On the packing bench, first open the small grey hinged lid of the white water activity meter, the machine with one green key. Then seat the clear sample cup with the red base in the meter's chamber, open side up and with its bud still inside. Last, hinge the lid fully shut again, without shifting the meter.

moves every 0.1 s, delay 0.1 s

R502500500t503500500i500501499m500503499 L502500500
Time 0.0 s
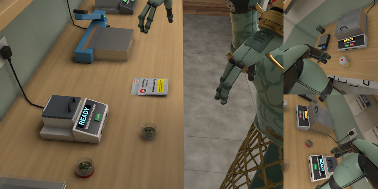C541 R511589437500600500422500437080t513490603i518589604m503590605e559560413 L546584360500600500578500563080t513510603i518411604m503411605e609562347

Rt519512500i501511495m500506499
Rt519520501i502511495
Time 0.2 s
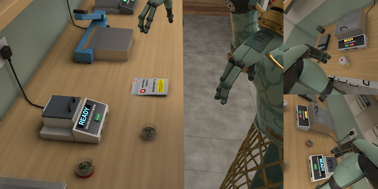C541 R511589437500600500422500437080t518492604i518592603m503592605e559560413 L546584360500600500578500563080t513510603i518411604m503411605e608562347

Rt515534500i503512494
Rt508537496i502509495
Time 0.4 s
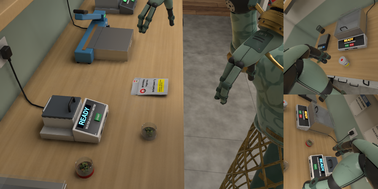C541 R511589437500600500422500437076t531509605i520600599m503595604e559560413 L546584360500600500578500563080t513510603i518411604m503411605e608562347

Rt504539489i501507495
Rt501537482i501507494
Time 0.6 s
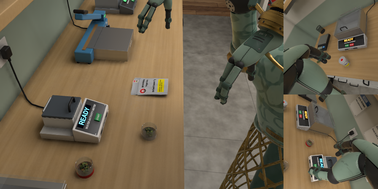C541 R511589437500600500422500437054t535533601i521604597m503595604e559560413 L546584360500600500578500563080t513510603i518411604m503411605e608562347

Rt498533477i501507494
Rt496525478i501507494
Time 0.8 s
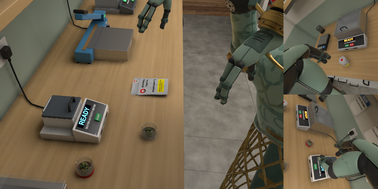C541 R511589437500600500422500437033t534555589i521606595m503595604e559560413 L546584360500600500578500563080t513510603i518411604m503411605e608562347

Ri501507494
Rt499506490i501507494
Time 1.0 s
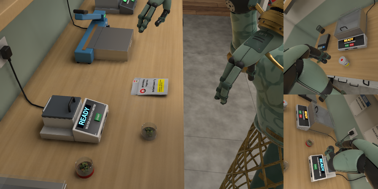C541 R511589437500600500422500437021t533568576i521609593m503595604e559560413 L546584360500600500578500563080t513510603i518411604m503411605e608562347

Rt501502495i501507494
Rt503501497i501507493
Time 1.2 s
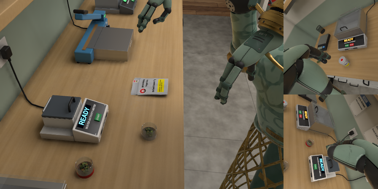C541 R511589437500600500422500437022t533570572i522613590m503595604e559560413 L546584360500600500578500563080t513510603i518411604m503411605e608562347

Rt503501498i501506493
Rt504501498i500506493
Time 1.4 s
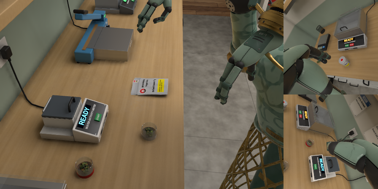C541 R511589437500600500422500437023t535570571i522616587m503595604e559560413 L546584360500600500578500563080t513510603i518411604m503411605e608562347

Rt504501498i500506493
R504499499t503501497
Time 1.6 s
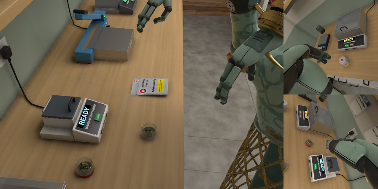C541 R511589437500600500422500437023t538571570i522618585m503595604e559560413 L546584360500600500578500563080t513510603i518411604m503411605e608562347

Rt503500498
hold
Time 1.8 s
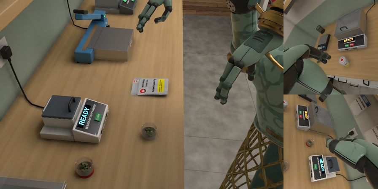C541 R512589437500600500422500437023t540571568i522620583m503595604e559560413 L546584360500600500578500563080t513510603i518411604m503411605e608562347

hold
R500502500t499500500
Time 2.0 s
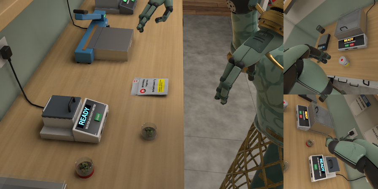C541 R512589437500600500422500437024t541571567i522620583m503595604e559560413 L546584360500600500578500563080t513510603i518411604m503411605e608562347

R494509498499503503500
R487518496498506506500
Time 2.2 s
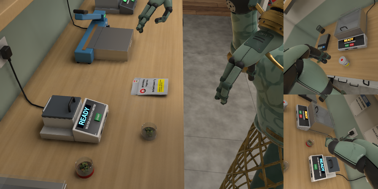C541 R510591437498600499421498439024t540571568i522620582m503595604e559561412 L546584360500600500578500563080t513510603i518411604m503411605e608562347

R481527492497508509500
R476534489496509511500
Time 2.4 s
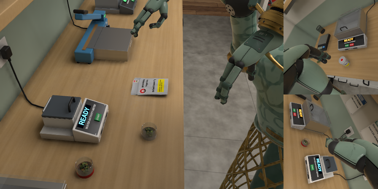C541 R505597435492600497418492444024t539571568i522620582m503595604e557562409 L546584361500600500578500563080t513510603i518411604m503411605e608562347

R474538489496510512500t500500501
R474538489496511512500
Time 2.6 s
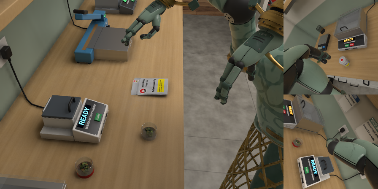C541 R499605432483598495415483450024t539571568i522620582m503595604e556565405 L546584360500600500578500563080t513510603i518411604m503411605e608562347

R475538489495511512500
R475539488495511513500
